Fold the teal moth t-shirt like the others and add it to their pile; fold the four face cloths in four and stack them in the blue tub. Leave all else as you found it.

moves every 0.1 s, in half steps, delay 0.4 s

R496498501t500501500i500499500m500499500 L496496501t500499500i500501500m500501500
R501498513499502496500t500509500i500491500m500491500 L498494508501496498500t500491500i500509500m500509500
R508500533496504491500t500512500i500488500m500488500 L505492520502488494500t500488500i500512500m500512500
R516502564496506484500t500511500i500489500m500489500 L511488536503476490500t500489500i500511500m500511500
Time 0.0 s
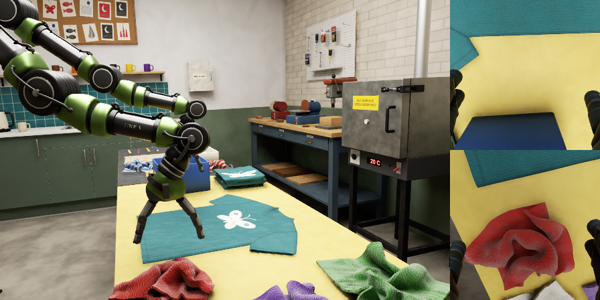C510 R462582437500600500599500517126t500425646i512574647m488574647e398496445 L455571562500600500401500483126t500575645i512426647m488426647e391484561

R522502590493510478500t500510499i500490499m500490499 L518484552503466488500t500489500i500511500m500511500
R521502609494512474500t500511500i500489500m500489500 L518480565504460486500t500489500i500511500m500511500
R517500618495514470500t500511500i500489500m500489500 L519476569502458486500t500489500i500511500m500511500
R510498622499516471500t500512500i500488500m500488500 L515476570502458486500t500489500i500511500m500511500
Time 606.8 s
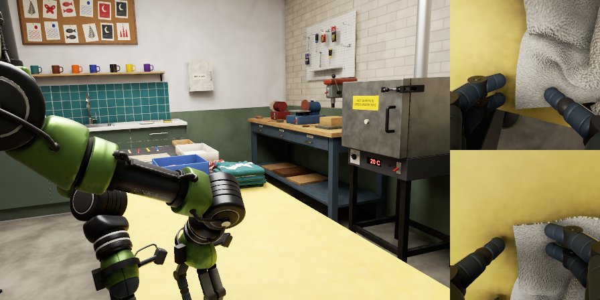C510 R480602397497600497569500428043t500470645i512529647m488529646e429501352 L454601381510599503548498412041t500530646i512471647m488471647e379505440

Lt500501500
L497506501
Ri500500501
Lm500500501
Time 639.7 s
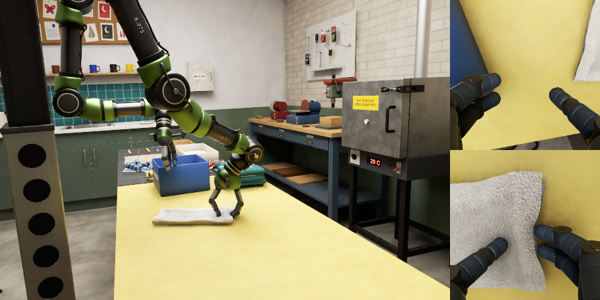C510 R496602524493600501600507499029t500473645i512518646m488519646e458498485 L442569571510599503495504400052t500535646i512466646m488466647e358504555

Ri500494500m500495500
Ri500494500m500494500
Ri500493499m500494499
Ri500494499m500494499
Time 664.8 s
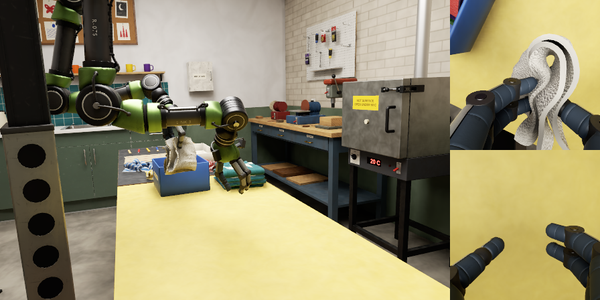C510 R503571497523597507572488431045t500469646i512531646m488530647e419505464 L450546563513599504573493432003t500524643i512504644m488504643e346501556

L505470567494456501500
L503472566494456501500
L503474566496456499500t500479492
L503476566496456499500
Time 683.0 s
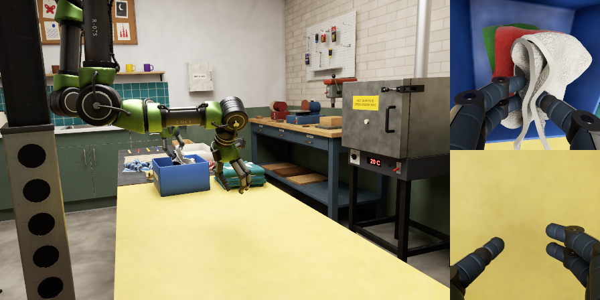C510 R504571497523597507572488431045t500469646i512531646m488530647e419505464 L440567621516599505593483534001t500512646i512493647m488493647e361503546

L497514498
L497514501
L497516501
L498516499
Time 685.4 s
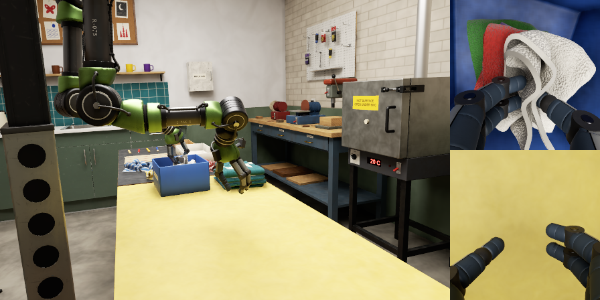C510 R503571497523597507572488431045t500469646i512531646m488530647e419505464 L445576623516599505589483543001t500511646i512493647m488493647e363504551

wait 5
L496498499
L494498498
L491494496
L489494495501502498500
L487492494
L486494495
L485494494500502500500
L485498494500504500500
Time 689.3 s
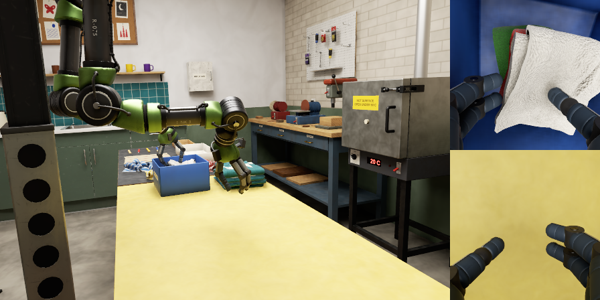C510 R503571497523597507572488431045t500469646i512531646m488530647e419505464 L437575620511599504592489538049t500534645i512467646m488468646e361503546

L492498497498502506500
L492498497498502506500
L492498497
L495498497499500504500
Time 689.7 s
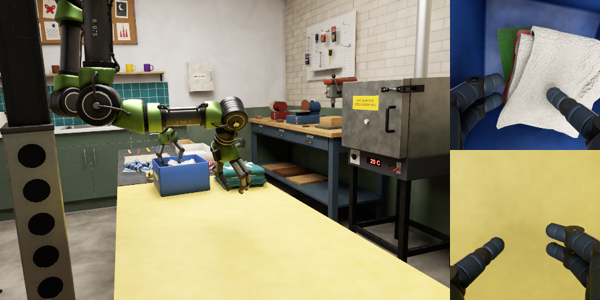C510 R503571497523597507572488431045t500469646i512531646m488530647e419505464 L436575620508600503592492538046t500532646i512469646m488469646e361503547

L495498497
hold
L497500501499500502500
hold
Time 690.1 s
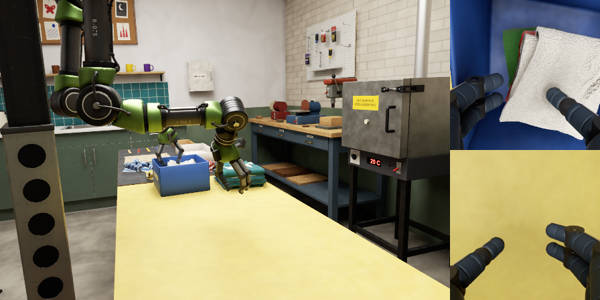C510 R504571497523597507572488431045t500469646i512531646m488530647e419505464 L435575620504600502593495538046t500532646i512469646m488469646e361504547

hold
hold
L499490497500502500500t500504500i500496500m500496500
L499482497499502502500
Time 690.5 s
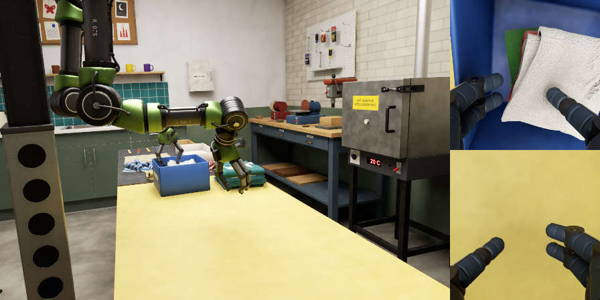C510 R503571497523597507572488431045t500469646i512531646m488530647e419505464 L435575620503600501593496538046t500532646i512469646m488469646e362504548

L501470496499504504500i500497500
L505464493498506506500
L509466484497512508500
L511474474496516509500
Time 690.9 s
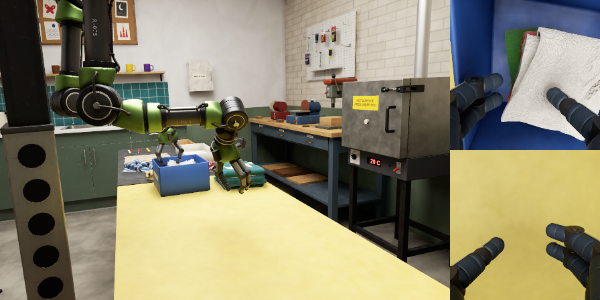C510 R504571497523597507572488431045t500469646i512531646m488530647e419505464 L435574619503600501593497537051t500534646i512466646m488467646e362504548

L514482466496520512500
L515488461495520514500
L514494459494520515500
L512498457493522514500
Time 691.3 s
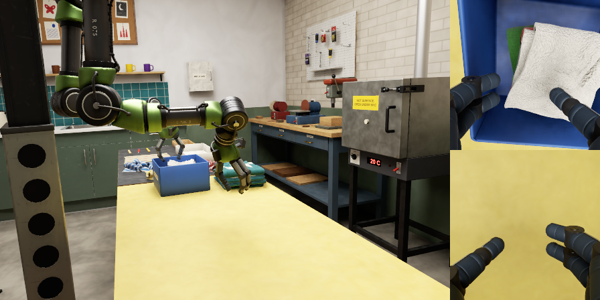C510 R503571497523597507572488431045t500469646i512531646m488530647e419505464 L436569618499600500594501533053t500536645i512466646m488465646e362504548

L511504459493522514500
L509512462493522514500
L506520470492516512500
L502524480494510508500
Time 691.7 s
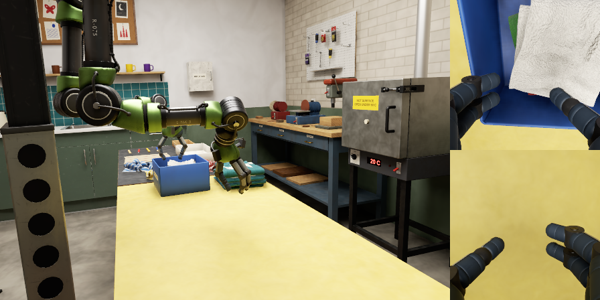C510 R504571497523597507572488431045t500469646i512531646m488530647e419505464 L439567611490599498597511520053t500536645i512466646m488465646e362504552

L500522490
L498518496
L498514499
L498512499
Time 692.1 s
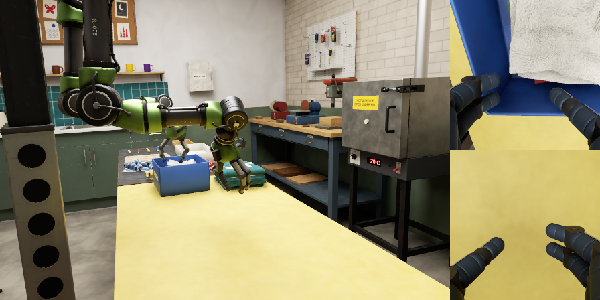C510 R504572497523597507572488431045t500469646i512531646m488530647e419505464 L440570606483598495598518510053t500536645i512466646m488465646e364505554

L498512499
L498514499
L499516497
L499516497
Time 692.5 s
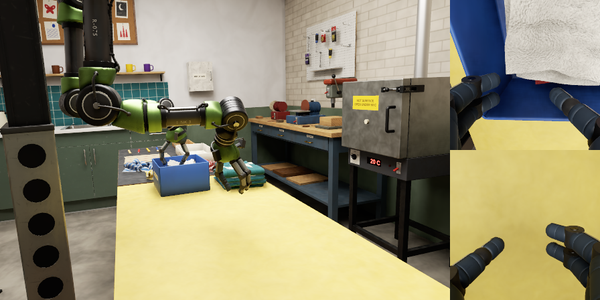C510 R503571497523597507572488431045t500469646i512531646m488530647e419505464 L440573605481598495598519508053t500536645i512466646m488465646e364505555

L499516497
L498516499
L497514498
L498514499
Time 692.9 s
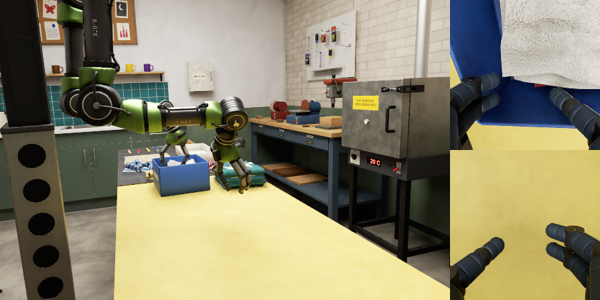C510 R504572497523597507572488431045t500469646i512531646m488530647e419505464 L440575605481598494598519508053t500536645i512466646m488465646e365505555

L498510499
L498508499
hold
hold
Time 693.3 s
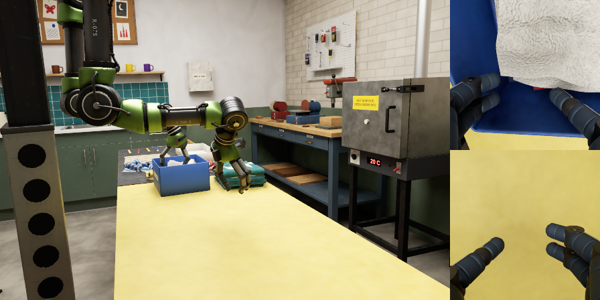C510 R503571497523597507572488431045t500469646i512531646m488530647e419505464 L440578604481598495598519508053t500536645i512466646m488465646e365505555

hold
L498500499
L500502500
L500506500
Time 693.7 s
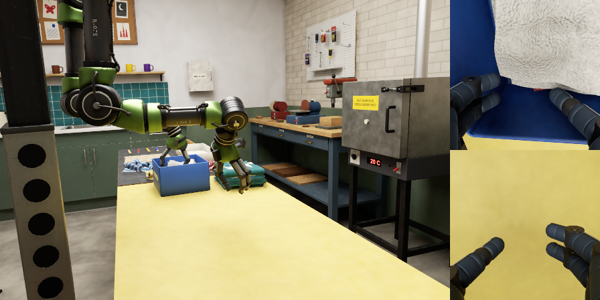C510 R504571497523597507572488431045t500469646i512531646m488530647e419505464 L440580604481598495598519508053t500536645i512466646m488465646e365505555

L500508500
L499508502
L499508502
L498506503
L497506505
L495504507
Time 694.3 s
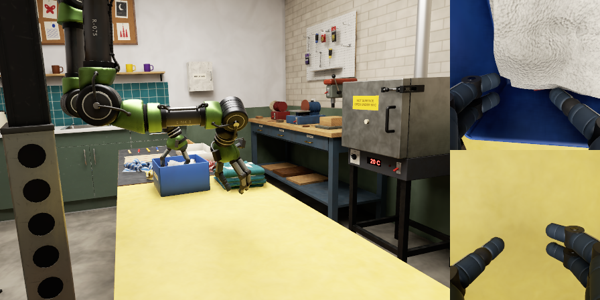C510 R504572497523597507572488431045t500469646i512531646m488530647e419505464 L440581604481598494598519508053t500536645i512466646m488465646e365505555

hold
L497502505
Lt500501500
hold
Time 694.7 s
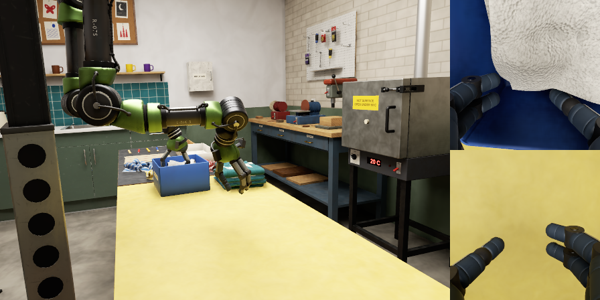C510 R504571497523597507572488431045t500469646i512531646m488530647e419505464 L440582605482598494598519508053t500536645i512466646m488465646e366505556

hold
hold
hold
Lt500499500i500501500m500501500
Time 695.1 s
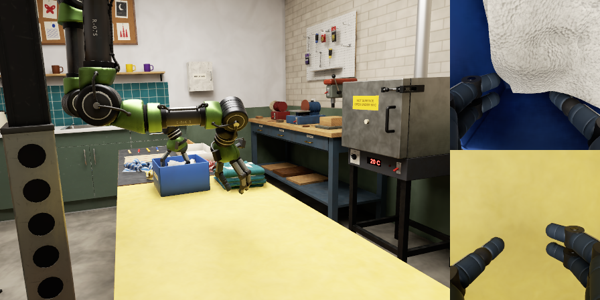C510 R504572497523597507572488431045t500469646i512531646m488530647e419505464 L440582606481598495598519508053t500536645i512466646m488465646e366505556

L494500498t500491500i500509500m500509500
L492500497t500488500i500512500m500512500
L491502496t500488500i500512500m500512500
L492502497t500488500i500511500m500512500
L492502497t500494498i500504499m500504499
L492502497t500484494i500512496m500511496
L491500496t500476489i500519493m500518493
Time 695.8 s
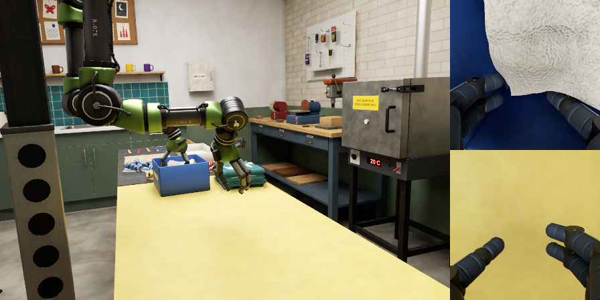C510 R504572497523597507572488431045t500469646i512531646m488530647e419505464 L439583606481598495598519508042t500530646i512472647m488471646e366505556

L490500498t500477489i500519493m500519493
L490500498t500485493i500514495m500513496
L491502496t500493498i500509498m500505500
L491502496t500498501i500505499m500498502
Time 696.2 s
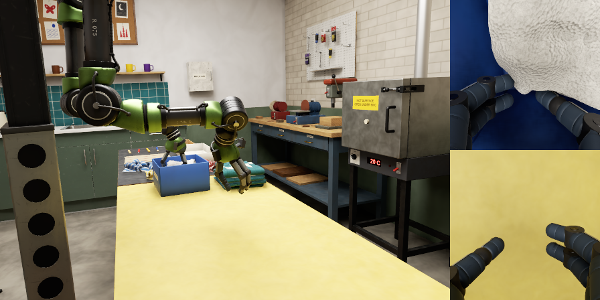C510 R503571497523597507572488431045t500469646i512531646m488530647e419505464 L438583606482598495598519508020t500518644i512481646m488481645e365505555

L491502496t500501502i500503500m500496503
L491502496t500503503i500502501m500495503
L492500497t500504503i500501501m500495503
L494500498t500504503i500500501
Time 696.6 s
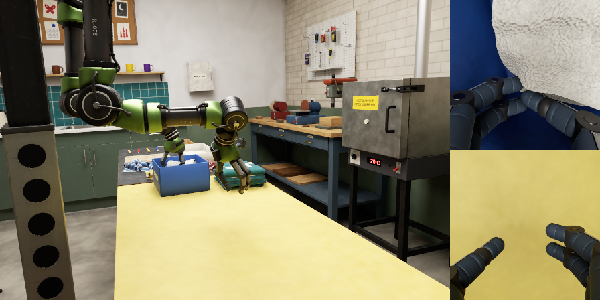C510 R504572497523597507572488431045t500469646i512531646m488530647e419505464 L437583605481598495598519508000t500505639i512490643m488496641e365505554

Lt500503502
Lt500503502m500498501
hold
Li500499501
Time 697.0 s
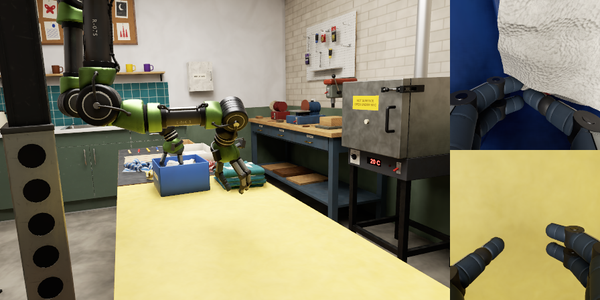C510 R504571497523597507572488431045t500469646i512531646m488530647e419505464 L436584605481598495598519508000t500508643i512490645m488491645e364505554

hold
L499498497t500502500m500498500
Lt500505501i500496501m500495501
L501498496t500509501i500492501m500492501
L501498496t500509500i500491500m500492500
L501498496t500507500m500494500
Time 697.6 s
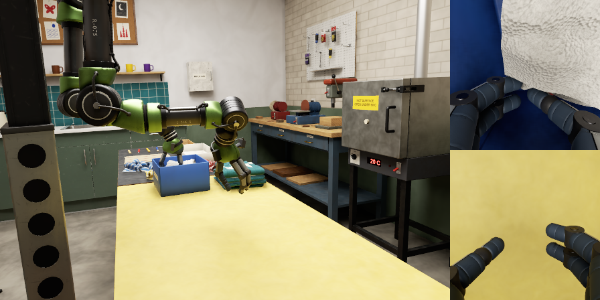C510 R504571497523597507572488431045t500469646i512531646m488530647e419505464 L436584605481598495598519508006t500511645i512489646m488489646e364505553

L499498494
L499498494
L499498494
L501494496m500498500
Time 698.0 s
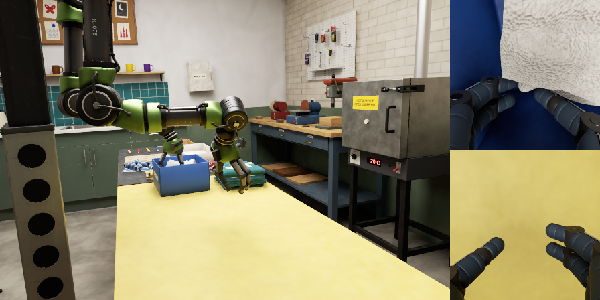C510 R504571497523597507572488431045t500469646i512531646m488530647e419505464 L436584604481598495598519508023t500521645i512481647m488481646e363505554

L501488496m500499500
L502478497
L502470497
L502466497
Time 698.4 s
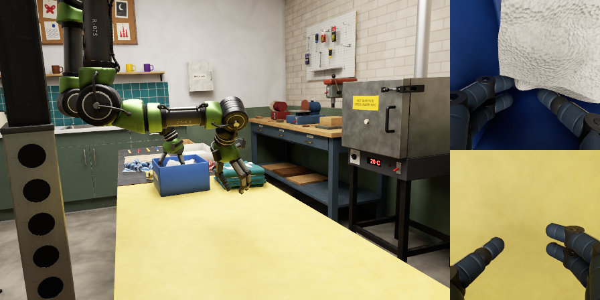C510 R504571497523597507572488431045t500469646i512531646m488530647e419505464 L436583603481598495598519508026t500522645i512479647m488479646e363504553

L501464498501500498500
L501462498499502497500
L501462498501502496500
L501462498501504496500
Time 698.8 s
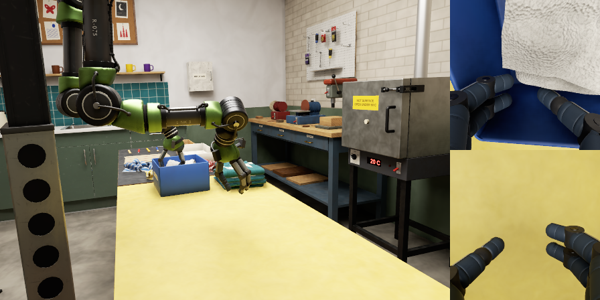C510 R504572497523597507572488431045t500469646i512531646m488530647e419505464 L437580603482598495598519508026t500522645i512479647m488479646e363504553

L500462500501504496500
L503462499501504496500
L503462499501502496500
L507462497502506494500
